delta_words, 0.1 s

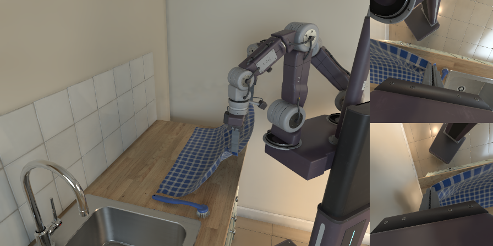R 348 503 1364, 1 100 1, -31 1 -95, 2. L 176 501 847, -1 100 1, -32 0 -95, 3. Camera 744, -1 43 90, 100 1 0

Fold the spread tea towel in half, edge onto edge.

R right 9 up 54 near 2 tipaway 0 close 1 L right 10 up 54 near 3 tipaway 1 tipright 2 open 1
